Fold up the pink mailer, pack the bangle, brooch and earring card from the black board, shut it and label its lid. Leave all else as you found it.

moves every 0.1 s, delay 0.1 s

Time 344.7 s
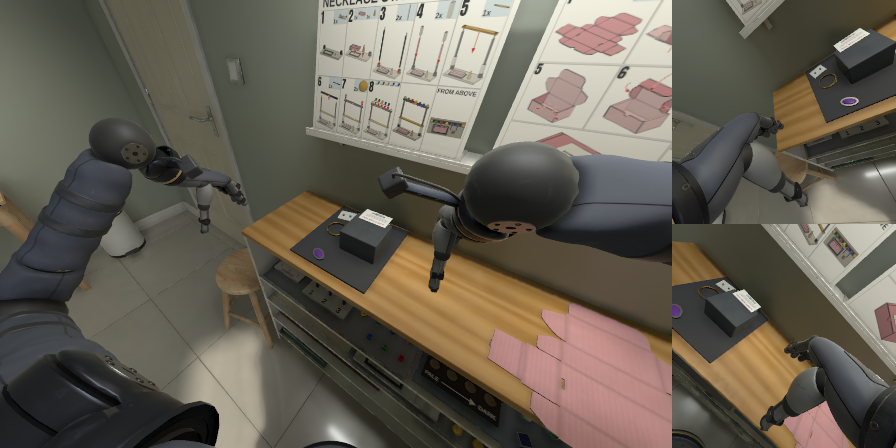C538 R541571316500600500540500591096t515488623i521606624m504606625r487607622l472604602e607530265 L432578357500600500460500408096t515512623i521394624m504394625r487393622l472396602e378581293 E523539

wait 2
R500501500e500499501 Le501500499
Re501497501 L500501500e502500498
Re501495501 Le502500496
Re501494502 Le503500496
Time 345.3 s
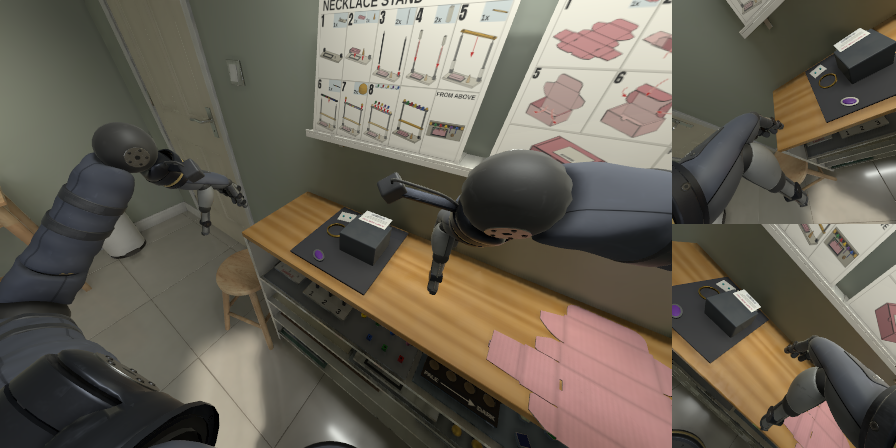C538 R541575316500600500540500592096t515488623i521606624m504606625r487607622l472604602e607532265 L432581357500600500460500408096t515512623i521394624m504394625r487393622l472396602e379584292 E523539

Re501492502 Le504498495
Re501491502 Le504497493
Re501491503 Le504496492
Re501491503 Le504496491
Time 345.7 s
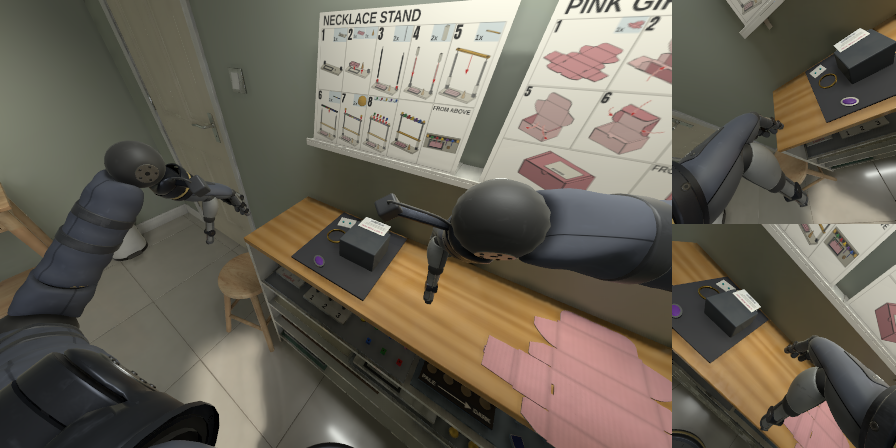C538 R541583316500600500540500591096t515488623i521606624m504606625r487607622l472604602e608536266 L432589357500600500460500408096t515512623i521394624m504394625r487393622l472396602e381591289 E523539

Re501491503 Le504495491
Re501491502 Le504494491
Re501491502 Le504493491
Re500491502 Le504493491
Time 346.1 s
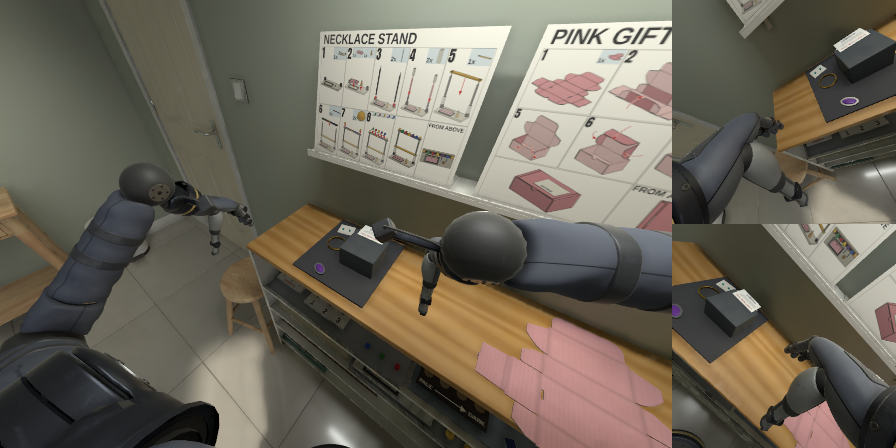C538 R541592316500600500540500592096t515488623i521606624m504606625r487607622l472604602e608541267 L432598357500600500460500408096t515512623i521394624m504394625r487393622l472396602e382597285 E523539

Re500492502 Le503493491
Re500493502 Le503494493
R500499500e500494501 L500499500e502494494
Re500496501 Le502496496
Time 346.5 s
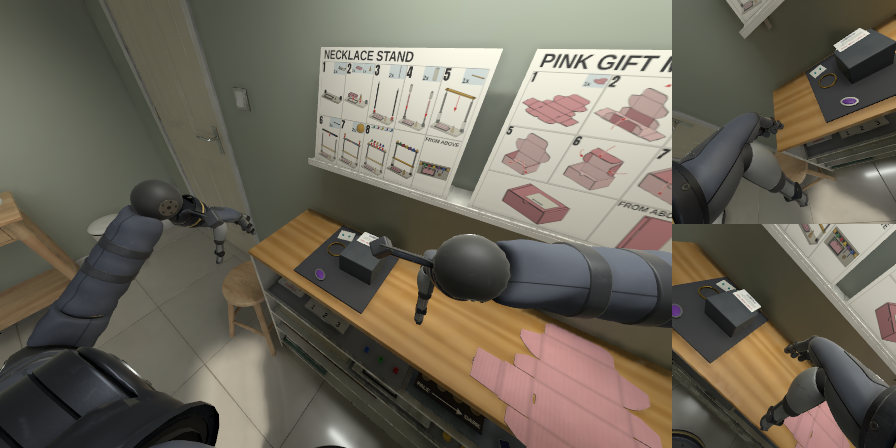C538 R541597316500600500540500591096t515488623i521606624m504606625r487607622l472604602e608543268 L432604357500600500460500408096t515512623i521394624m504394625r487393622l472396602e383600282 E523539

hold
L500499500
hold
hold
hold
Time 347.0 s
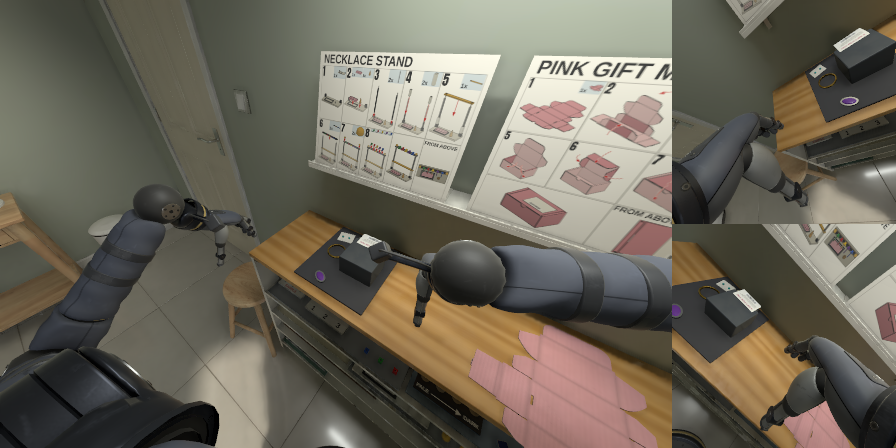C538 R541598316500600500540500592096t515488623i521606624m504606625r487607622l472604602e608544268 L432605357500600500460500408096t515512623i521394624m504394625r487393622l472396602e384601281 E523539

B500500501
B500500506
B500500512
B500500519
B500500525
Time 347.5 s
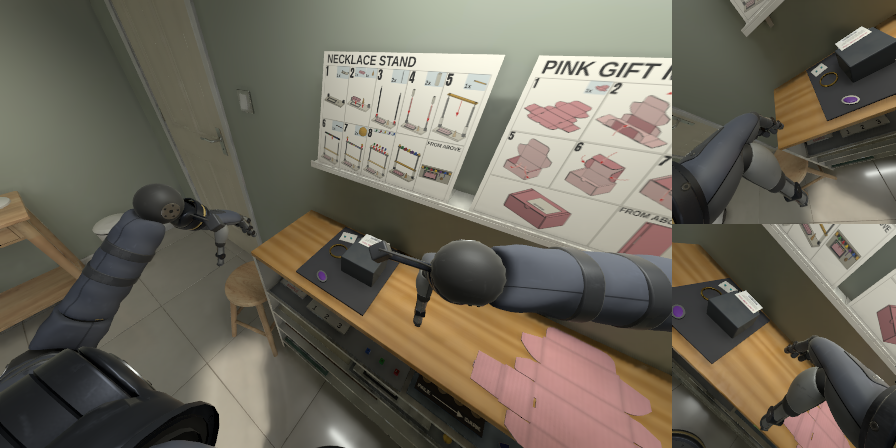C538 R541598316500600500540500591096t515488623i521606624m504606625r487607622l472604602e608544269 L432604357500600500460500408096t515512623i521394624m504394625r487393622l472396602e383601281 E523539

B500500531
L499500499 B500500536
B500500542
B500500547
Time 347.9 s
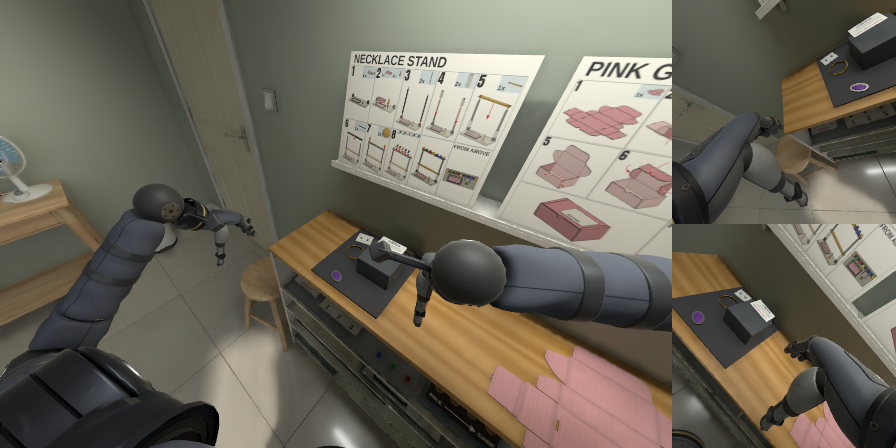C538 R541598316500600500540500591096t515488623i521606624m504606625r487607622l472604602e607544270 L432604357500600500460500408096t515512623i521394624m504394625r487393622l472396602e382601279 E523539

B500500552
R499500500 B500500557
B500500562
B500500565
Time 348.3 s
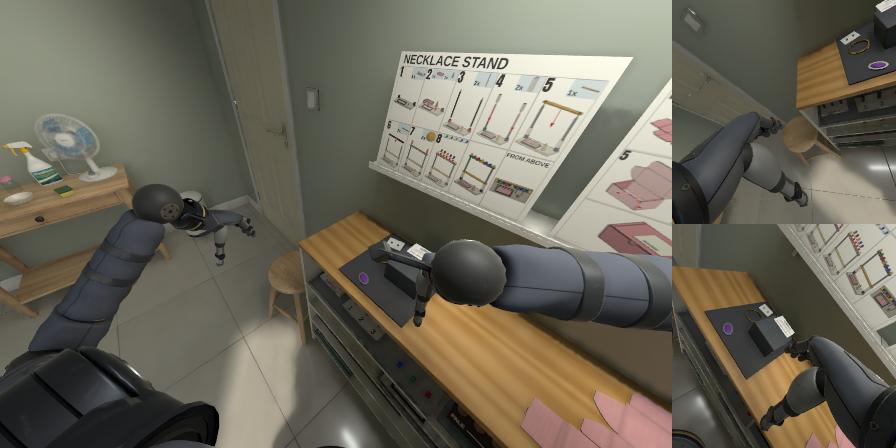C538 R541598316500600500540500592096t515488623i521606624m504606625r487607622l472604602e608544268 L432605357500600500460500408096t515512623i521394624m504394625r487393622l472396602e384601281 E523539

L499499499 B500500569
B500500573
R499499500 B500500576
B500500578
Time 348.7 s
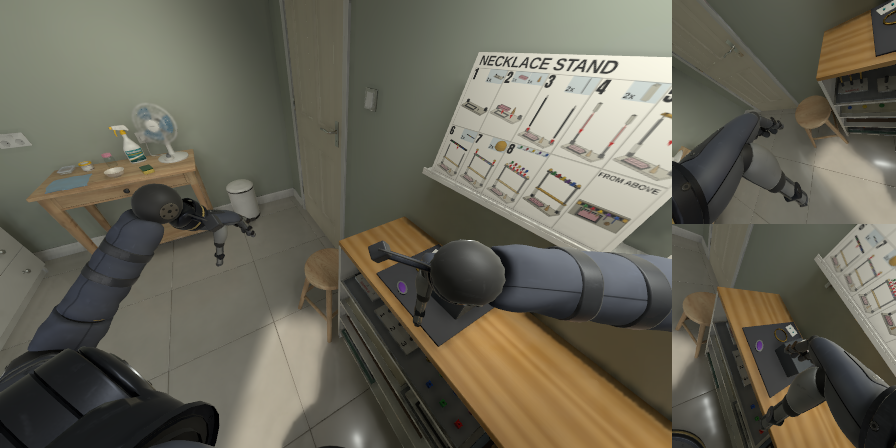C538 R541598316500600500540500592096t515488623i521606624m504606625r487607622l472604602e608544268 L431604357500600500460500408096t515512623i521394624m504394625r487393622l472396602e384601281 E523539

B500500581
L500500500 B500500583
B500500584
B500500585
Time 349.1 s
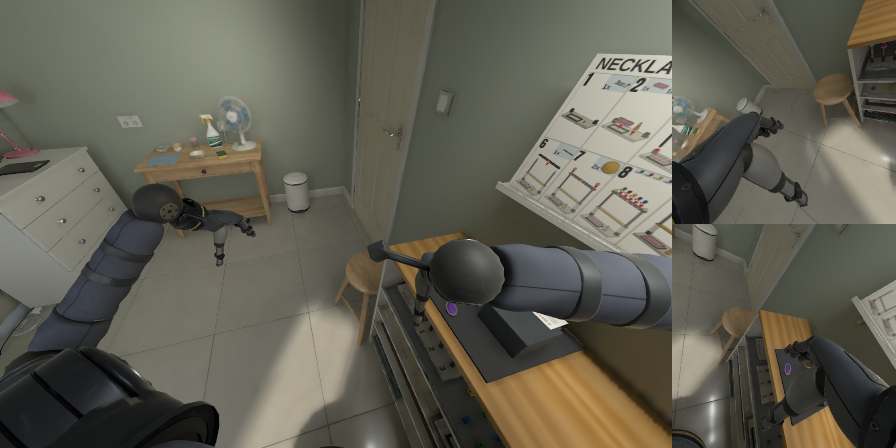C539 R541598316500600500540500591096t515488623i521606624m504606625r487607622l472604602e606544272 L431604357500600500460500408096t515512623i521394624m504394625r487393622l472396602e382601277 E523539

B500500585
B500500585
B500500584
B500500584
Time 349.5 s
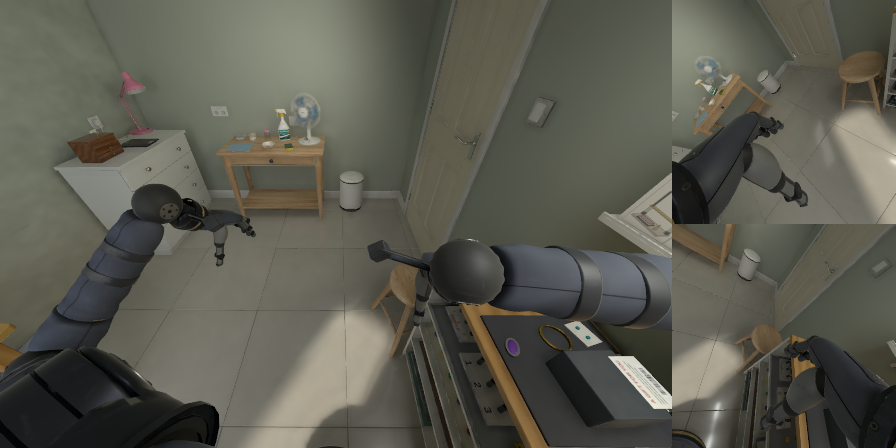C539 R541598316500600500540500591096t515488623i521606624m504606625r487607622l472604602e608544268 L432604357500600500460500408096t515512623i521394624m504394625r487393622l472396602e384601281 E523539

B500500582
B500500580
B500500578
B500500575
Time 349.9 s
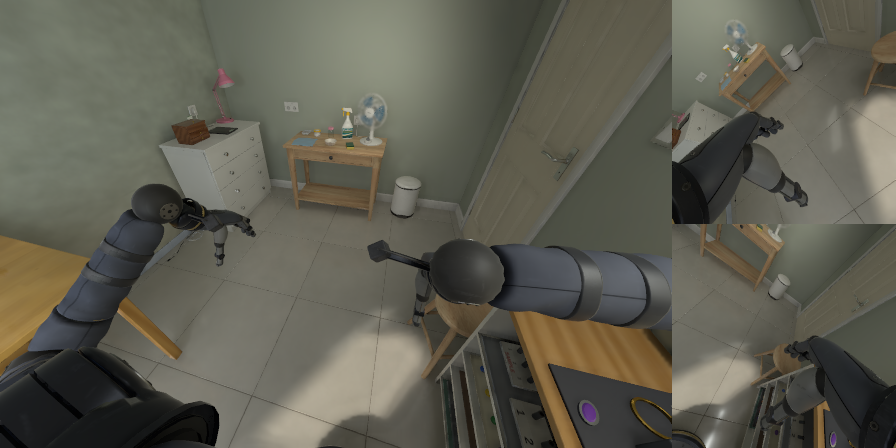C539 R541598316500600500540500591096t515488623i521606624m504606625r487607622l472604602e608544268 L432604357500600500460500408096t515512623i521394624m504394625r487393622l472396602e384601281 E523539

B500500572
B500500568
R501500499 B500500564
B500500559
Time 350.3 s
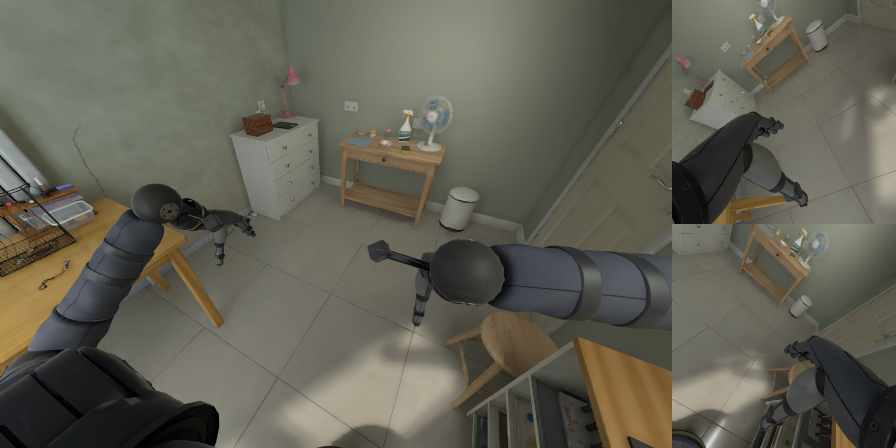C539 R541598316500600500540500591096t515488623i521606624m504606625r487607622l472604602e608544268 L432604357500600500460500408096t515512623i521394624m504394625r487393622l472396602e384601281 E523539

B500500555
B500500550
B500500545
L501500500 B500500539
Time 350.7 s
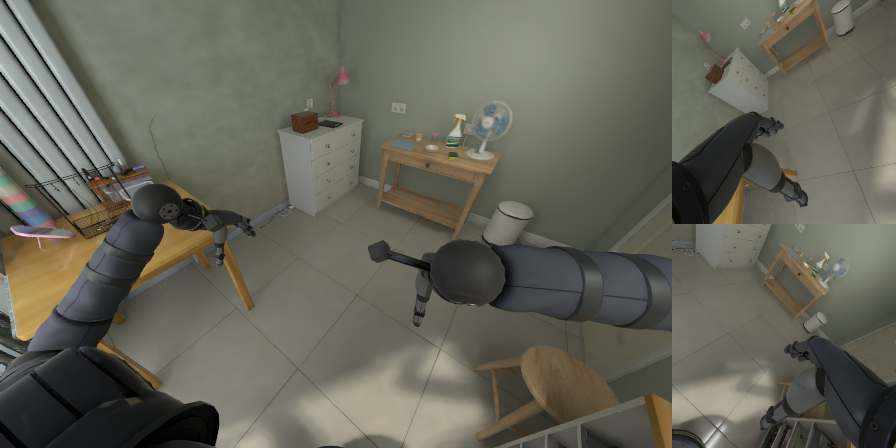C538 R541598316500600500540500591096t515488623i521606624m504606625r487607622l472604602e608544268 L432604357500600500460500408096t515512623i521394624m504394625r487393622l472396602e384601281 E523539

B500500533
B500500527
B500500522
R501500500 L501499500 B500500516
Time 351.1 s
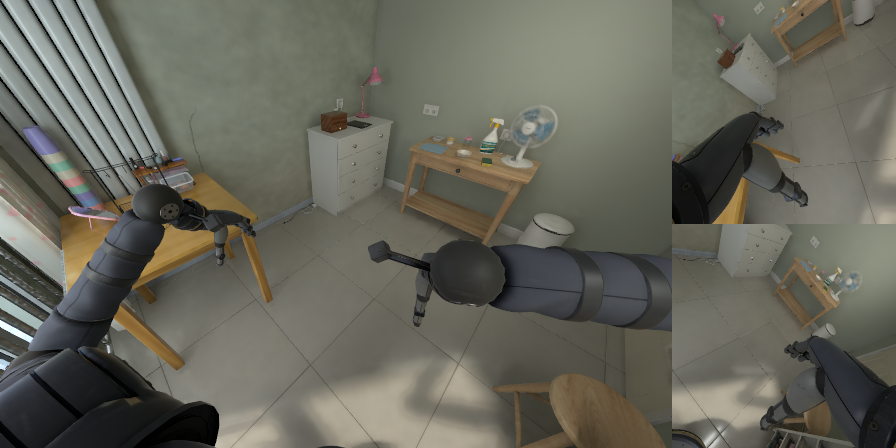C538 R541598316500600500540500591096t515488623i521606624m504606625r487607622l472604602e608544269 L432605357500600500460500408096t515512623i521394624m504394625r487393622l472396602e383601280 E523539

R502500499 B500500509
L501500500
hold
R500500500
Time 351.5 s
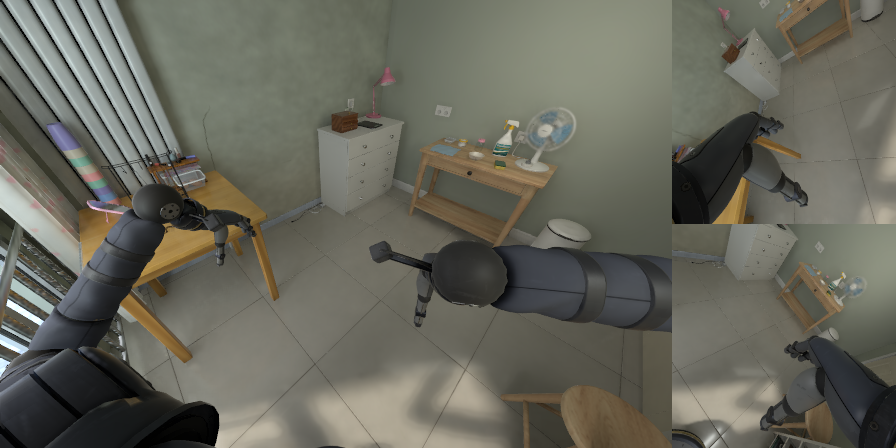C538 R541598315500600500540500591096t515488623i521606624m504606625r487607622l472604602e609544268 L432604357500600500460500409096t515512623i521394624m504394625r487393622l472396602e384601281 E523539

hold
hold
hold
hold
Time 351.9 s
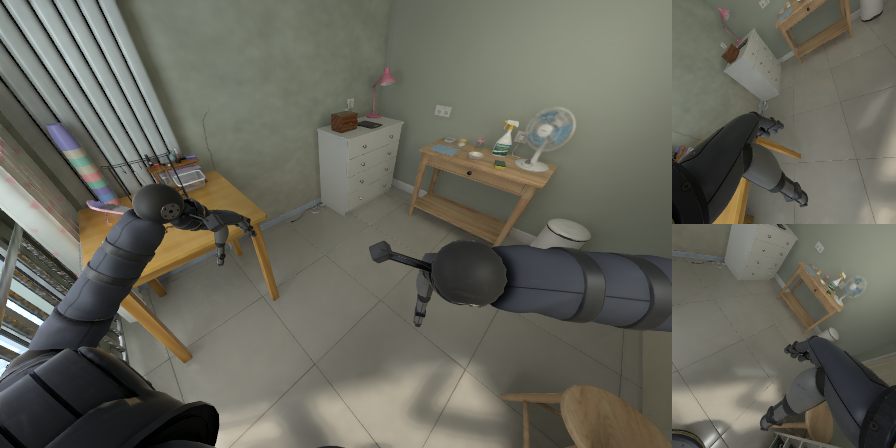C538 R541598316500600500540500591096t515488623i521606624m504606625r487607622l472604602e608544268 L432604357500600500460500408096t515512623i521394624m504394625r487393622l472396602e384601281 E523539

R500500499
R499502497499500502500
R497506494496501505500
R495510491494501508500
R492512487492501510500e506507495
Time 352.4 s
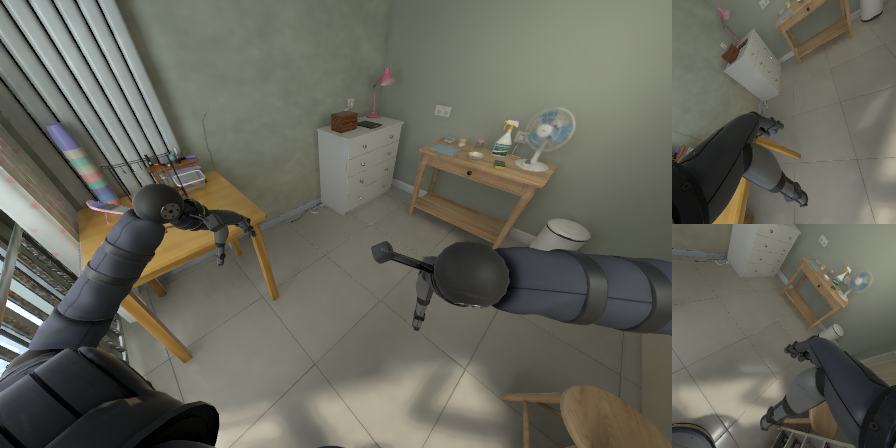C538 R539601312491599493541510591096t515488623i521606624m504606625r487607622l472604602e610546267 L432604357500600500460500408096t515512623i521394624m504394625r487393622l472396602e384601281 E523539

R490514482490502513500e507507493
R487515477487504517500e511514490
R484514473485505520500e512518488
R482512471483506523500e512517485
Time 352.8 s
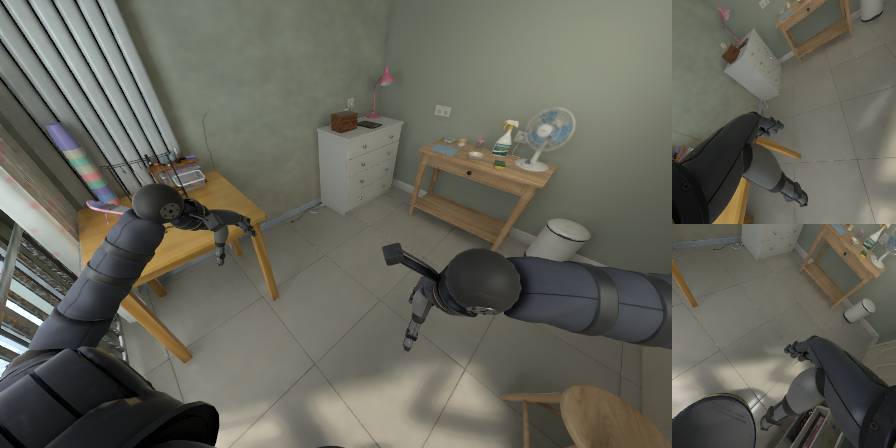C538 R533607303469592478540534585096t515488623i521606624m504606625r487607622l472604602e614552263 L432605357500600500460500408096t515512623i521394624m504394625r487393622l472396602e384601281 E523539

R479509468481508525500e514520483
R476503467479510528500e515522480
R475496467478512530500e513523478
R475489470476515532500e514521475
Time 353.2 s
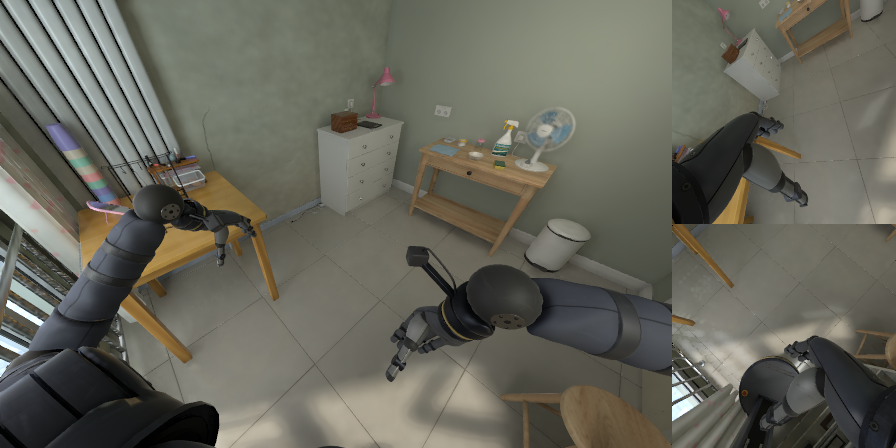C538 R521607288431562462529572563096t515488623i521606624m504606625r487607622l472604602e620561255 L432605357500600500460500408096t515512623i521394624m504394625r487393622l472396602e384601281 E523539

R475480476474519534500e513521473
R478471484472522535500e512523471
R482463495470525537500e510523470
R488456508468529538500e508523470
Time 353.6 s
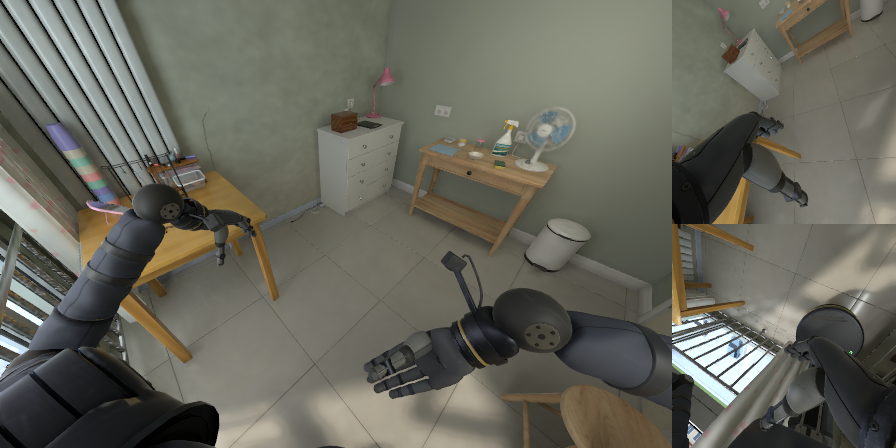C538 R510593282403502476497597522096t515488623i521606624m504606625r487607622l472604602e625570243 L432604357500600500460500408096t515512623i521394624m504394625r487393622l472396602e384601281 E523539

R497452523466532539500e505523472
R507451537466533540500e503521476
R518454548466533540500
R529460555466532540500
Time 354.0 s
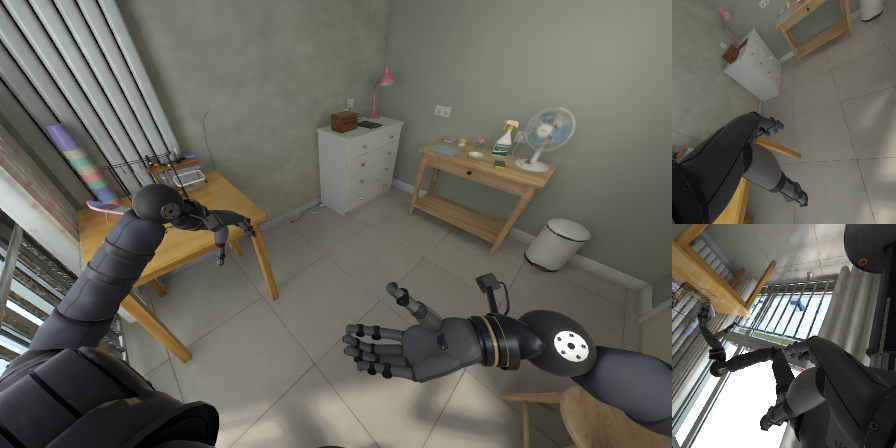C538 R515568302427447543437576488096t515488623i521606624m504606625r487607622l472604602e626579233 L432605357500600500460500408096t515512623i521394624m504394625r487393622l472396602e384601281 E523539

R538467558466531540500
R546475556467529541500
R553484552468528542500
R558495547468526543500
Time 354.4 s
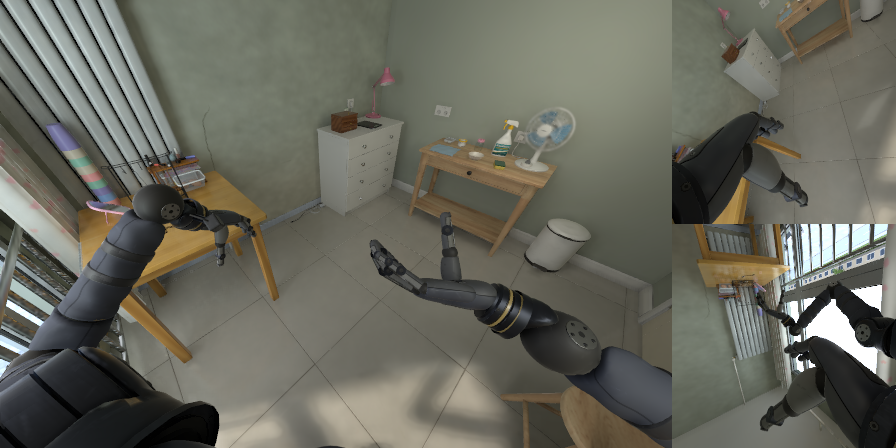C538 R538559327490455589402520499096t515488623i521606624m504606625r487607622l472604602e624588230 L432605357500600500460500408096t515512623i521394624m504394625r487393622l472396602e384601281 E523539

R560506540469525543500
R560518532471525543500
R558527523472524543500
R554535514473523542500
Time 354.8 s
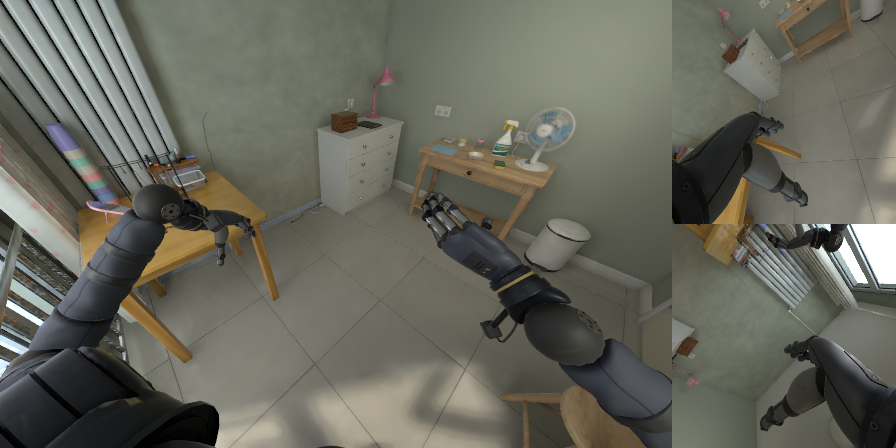C538 R563568339533500594410470532096t515488623i521606624m504606625r487607622l472604602e618599228 L432605357500600500460500408096t515512623i521394624m504394625r487393622l472396602e384601281 E523539

R549541505474522541500
R542545498475521539500
R536546492477521536500e487519494
R529546487478520533500e486520494
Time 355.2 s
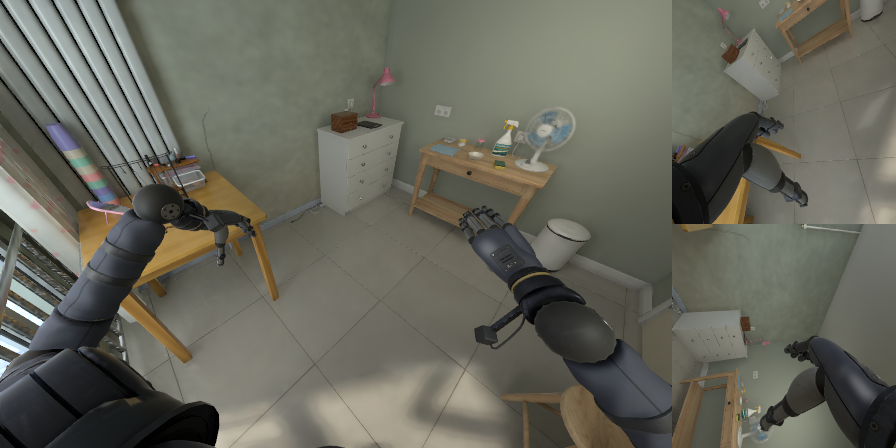C538 R582589337544556571452448571096t515488623i521606624m504606625r487607622l472604602e613606225 L432605357500600500460500408096t515512623i521394624m504394625r487393622l472396602e384601281 E523539

R522544483479519531500e487517494
R517541480481518528500e488514494
R512537478483516524500e489512493
R508532478484514521500e491511494
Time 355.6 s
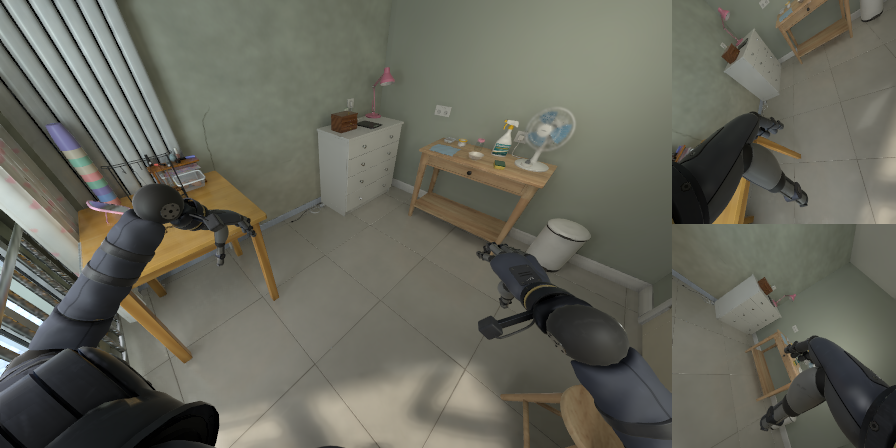C538 R589608328527588540495460591096t515488623i521606624m504606625r487607622l472604602e608613222 L432604357500600500460500408096t515512623i521394624m504394625r487393622l472396602e384601281 E523539

R506527480486512518500e491509496
R504522482488510515500
R502517484490509512500
R501513487492507509500
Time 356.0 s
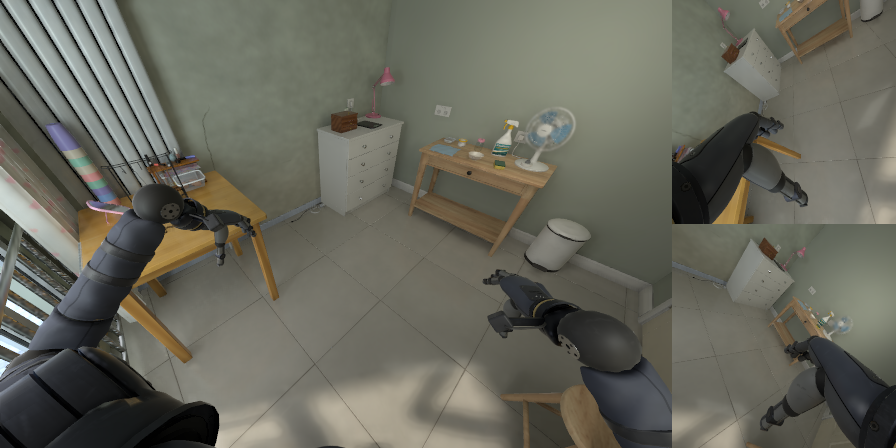C538 R590620318507598518519481596096t515488623i521606624m504606625r487607622l472604602e606616219 L432604357500600500460500408096t515512623i521394624m504394625r487393622l472396602e384601281 E523539

R500509491494505506500
R500505494496503504500
hold
R500501500
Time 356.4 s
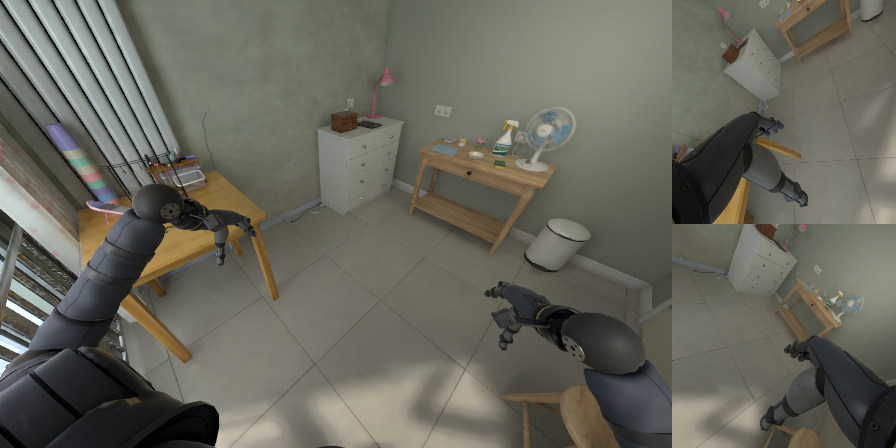C538 R590622316503599514524486596096t515488623i521606624m504606625r487607622l472604602e605617219 L432604357500600500460500408096t515512623i521394624m504394625r487393622l472396602e384601281 E523539

hold
R500500500
L501500500
L517503496501501500500
L537506492502503499500
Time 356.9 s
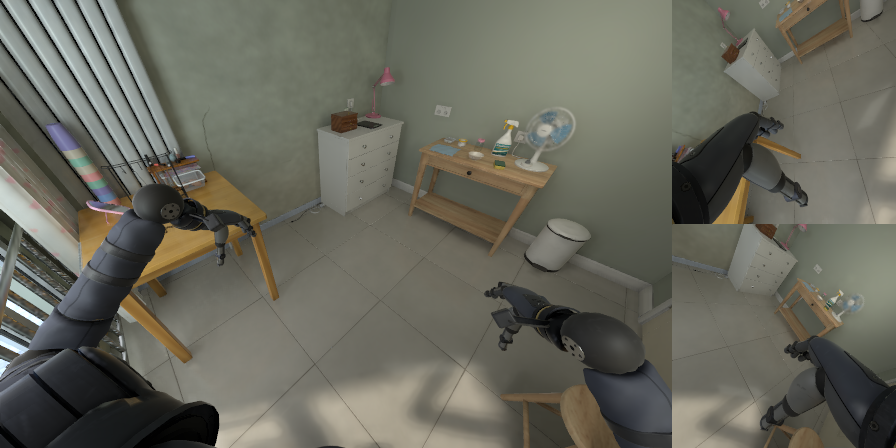C538 R590622316503599514524486596096t515488623i521606624m504606625r487607622l472604602e605617219 L433605357500600500460500408096t515512623i521394624m504394625r487393622l472396602e384601282 E523539

L548508490502505499500
L550508489502505499500
L550508489502504498500
L549508490502504498500
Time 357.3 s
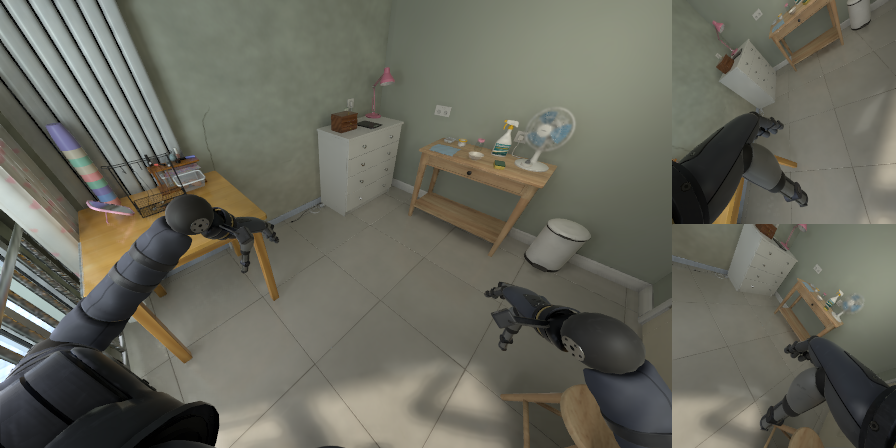C538 R590622316503599513524486596096t515488623i521606624m504606625r487607622l472604602e605617219 L453608353501600503454503411096t515512623i521394624m504394625r487393622l472396602e387601288 E523539

L549508490502504498500e523512521
L549508489502505498500e529517520
L550509489502505498500
L549509490502504499500
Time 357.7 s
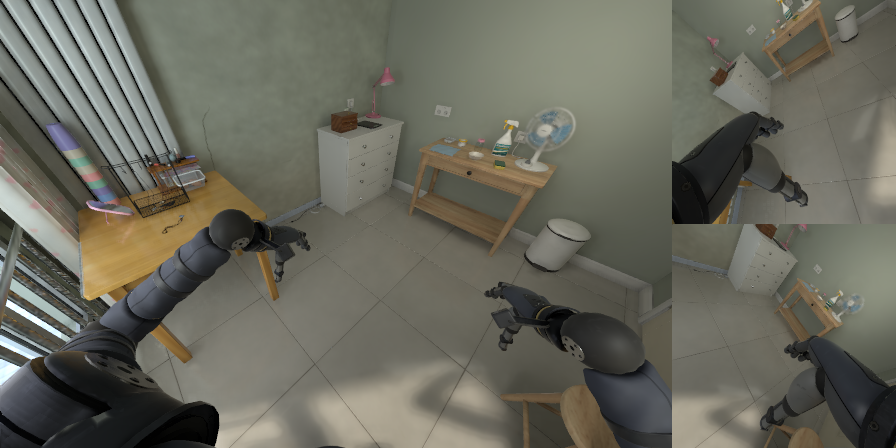C538 R590622316503599513524486596096t515488623i521606624m504606625r487607622l472604602e605617219 L478612348504600506447507415096t515512623i521394624m504394625r487393622l472396602e399607297 E523539

L549508489502504499500
L549508489502505498500
L549508490502505498500
L549508490502504498500
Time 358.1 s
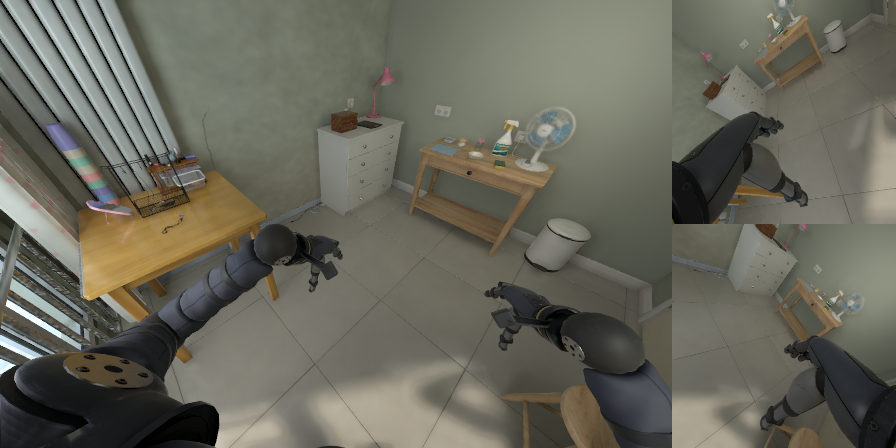C538 R590622316503599514524486596096t515488623i521606624m504606625r487607622l472604602e605617219 L499616343506599509442511419096t515512623i521394624m504394625r487393622l472396602e416615304 E523539

L549508489502504498500
L547508489502504499500
L532506493501503499500
L512502497
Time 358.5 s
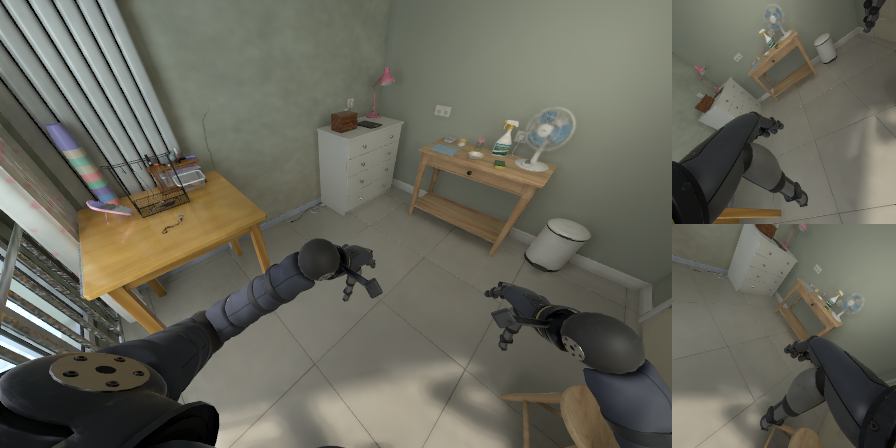C538 R590622316503599514524486596096t515488623i521606624m504606625r487607622l472604602e605617219 L518619339508599511438513423096t515512623i521394624m504394625r487393622l472396602e432619306 E523539

hold
hold
hold
hold
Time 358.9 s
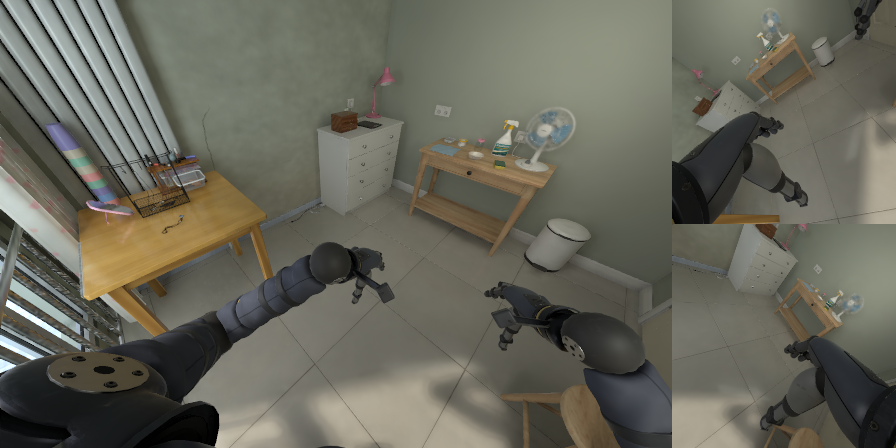C538 R590622316503599514524486596096t515488623i521606624m504606625r487607622l472604602e605617219 L518619339509599511438514423096t515512623i521394624m504394625r487393622l472396602e432619305 E523539

Re493505501
Re481514504 L500500500
Re471521507
Re467521510
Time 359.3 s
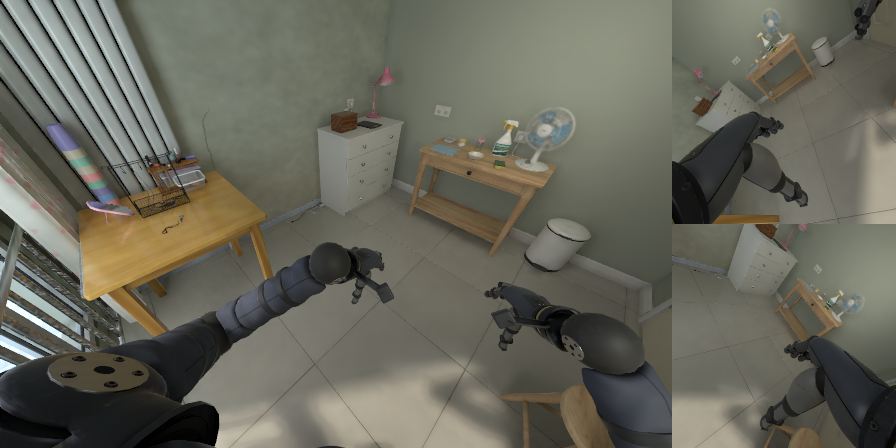C538 R590622316503599514524486596096t515488623i521606624m504606625r487607622l472604602e598622221 L518619339509599511438514423096t515512623i521394624m504394625r487393622l472396602e432619305 E523539

Re466519511
Re466517512
Re465515513
Re473510510
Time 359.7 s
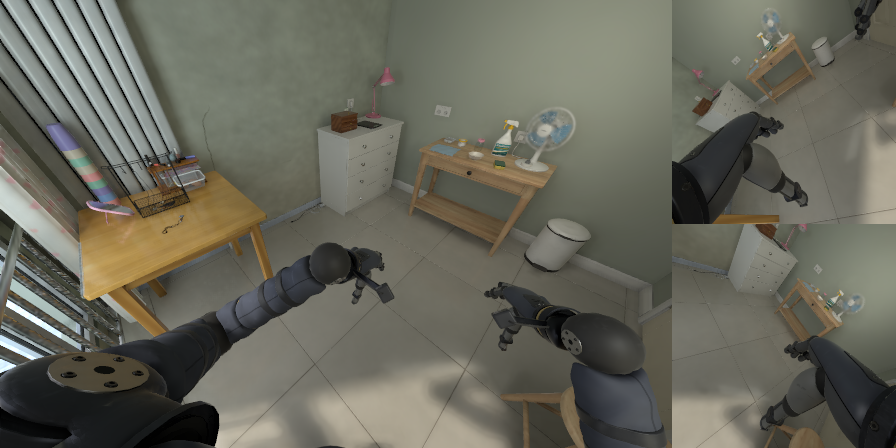C538 R590622316503599514524486596096t515488623i521606624m504606625r487607622l472604602e583630226 L518619339509599511438514423096t515512623i521394624m504394625r487393622l472396602e432619305 E523539

hold
hold
hold
B504500500
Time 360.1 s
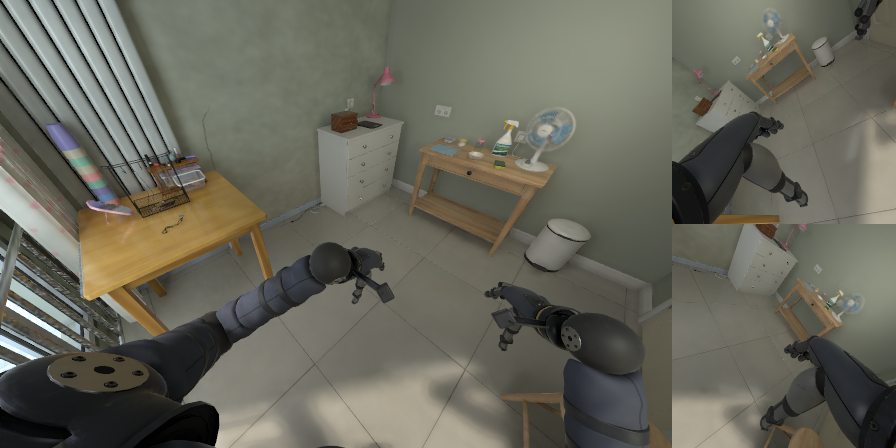C538 R590622316503599513524486596096t515488623i521606624m504606625r487607622l472604602e580631227 L518619339509599511438514423096t515512623i521394624m504394625r487393622l472396602e432619305 E523539

B516500500
B531500500
B544500500
B553500499
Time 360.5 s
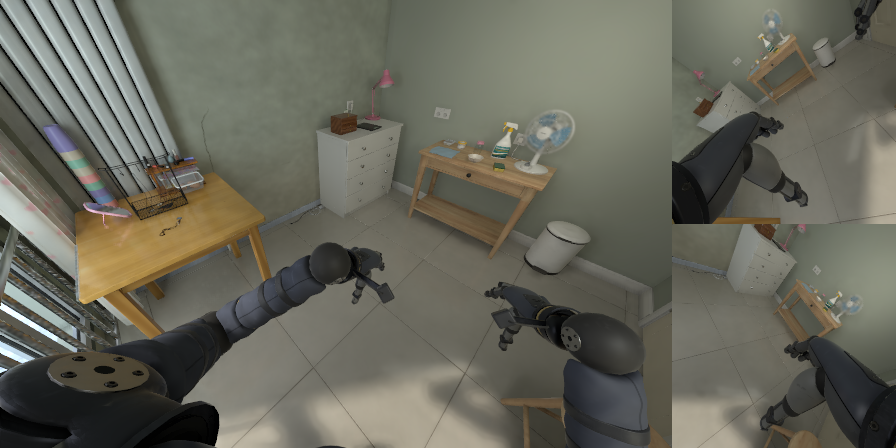C538 R590621316503599514524485596096t515488623i521606624m504606625r487607622l472604602e582631231 L519619339509599511438514423096t515512623i521394624m504394625r487393622l472396602e434619309 E523539

B557500499
B555500499
B549500499
B539500499
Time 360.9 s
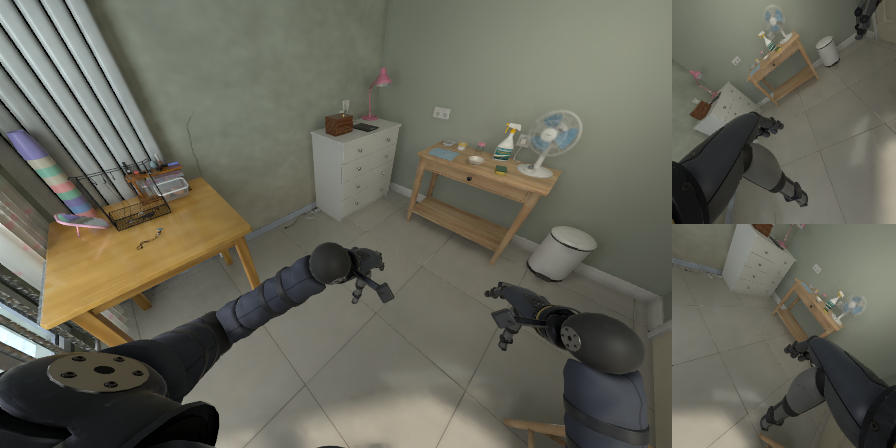C539 R590622316503599513524486596096t515488623i521606624m504606625r487607622l472604602e581630229 L518619339509599510438514423096t515512623i521394624m504394625r487393622l472396602e433619307 E523539

B526500500
hold
B501500497
B499500492
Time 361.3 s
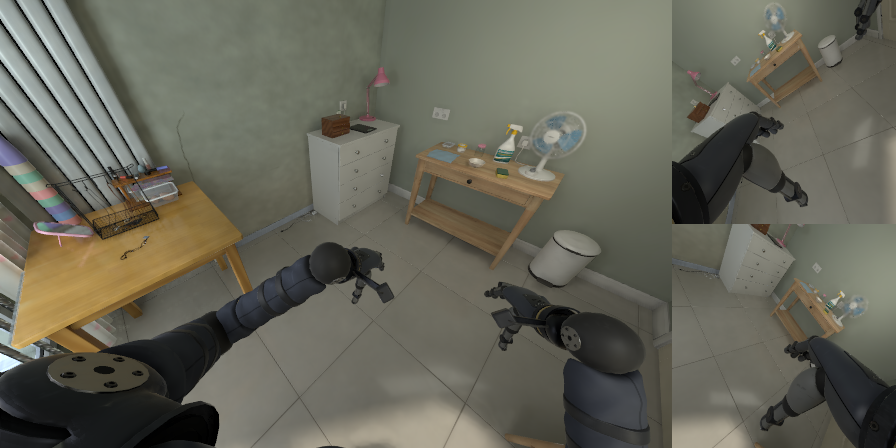C539 R590622315503599513524487596096t515488623i521606624m504606625r487607622l472604602e579630225 L518620338509599510438513423096t515512623i521394624m504394625r487393622l472396602e432619304 E523539

B500500486
B500500481
B500500475
B500500470
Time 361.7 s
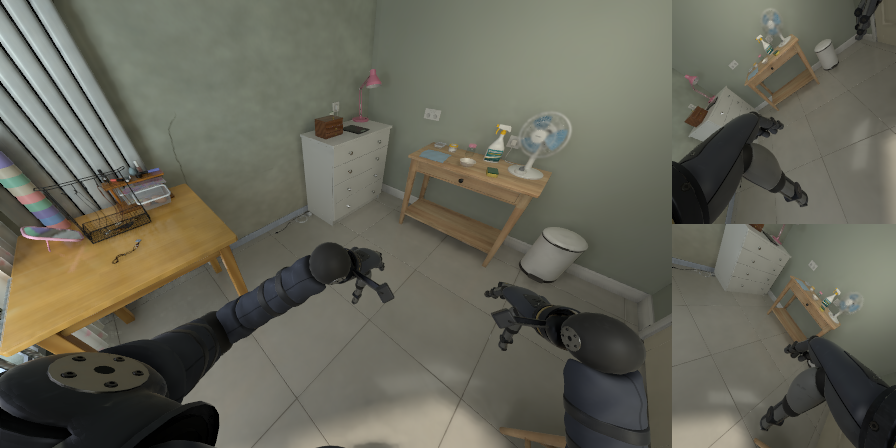C539 R590622316503599513524486596096t515488623i521606624m504606625r487607622l472604602e580630225 L518619339509599510438514423096t515512623i521394624m504394625r487393622l472396602e433619306 E523539

R500499497 L500499498 B500500465
B500500460
L501500501 B500500455
L501500501 B500500450
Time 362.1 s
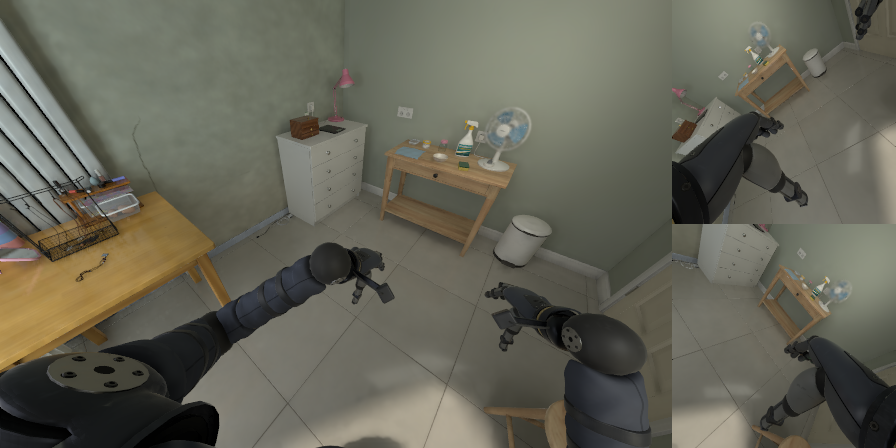C539 R590622315503599513524486596096t515488623i521606624m504606625r487607622l472604602e580631226 L519619339509599511438514423096t515512623i521394624m504394625r487393622l472396602e432619305 E523539

B500500445
B500500441
B500500438
R501500500 B500500434
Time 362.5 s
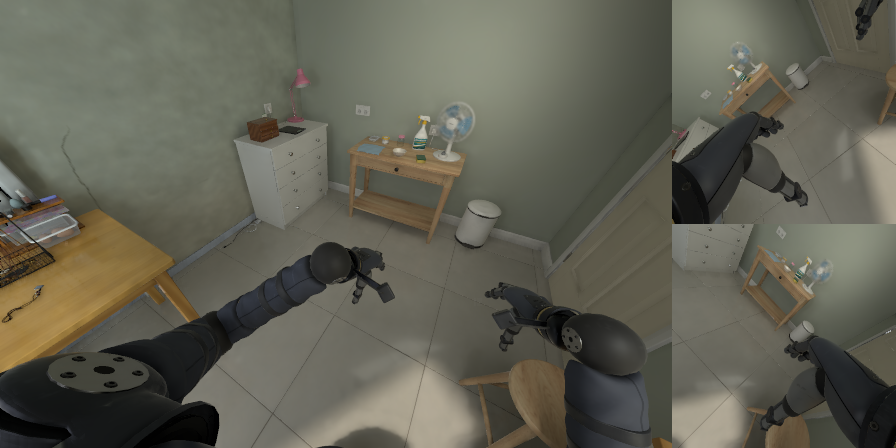C538 R590622315503599514524486596096t515488623i521606624m504606625r487607622l472604602e580631227 L519619339509599511438514423096t515512623i521394624m504394625r487393622l472396602e432619306 E523539

L501500500 B500500431
L501500499 B500500427
R500499499 B500500425
B500500422
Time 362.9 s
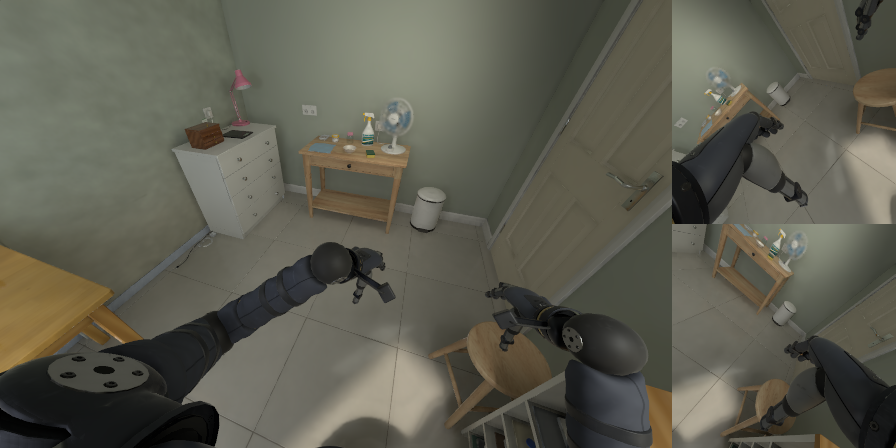C538 R590622315503599513524486596096t515488623i521606624m504606625r487607622l472604602e580630226 L519619339509599511438514423096t515512623i521394624m504394625r487393622l472396602e433619305 E523539

B500500420
B500500418
B500500416
B500500415
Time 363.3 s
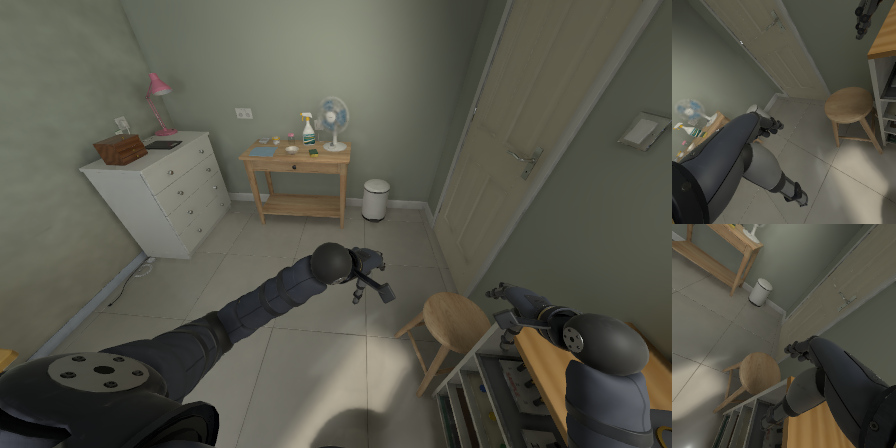C539 R590622315503599514524486596096t515488623i521606624m504606625r487607622l472604602e580630226 L519619339509599510438514423096t515512623i521394624m504394625r487393622l472396602e433619305 E523539

B500500414
B500500414
B500500414
B500500415
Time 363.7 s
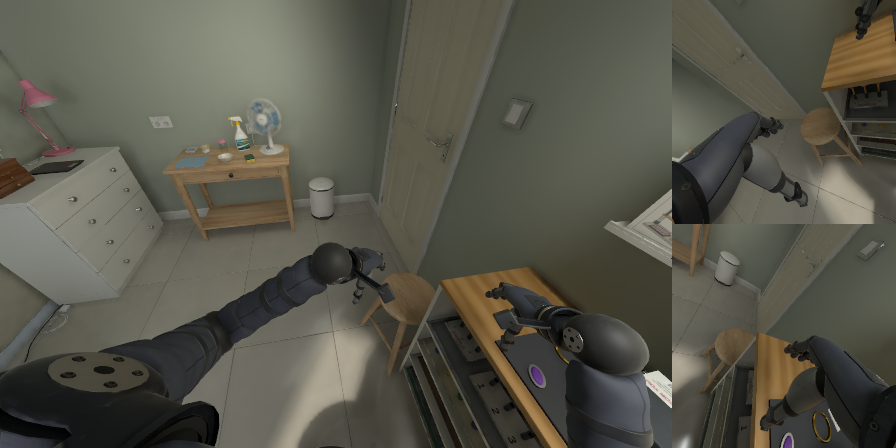C539 R590622315503599514524486596096t515488623i521606624m504606625r487607622l472604602e580630224 L519619339509599510438514423096t515512623i521394624m504394625r487393622l472396602e436619307 E523539

B500500416
B500500416
B500500418
B500500420
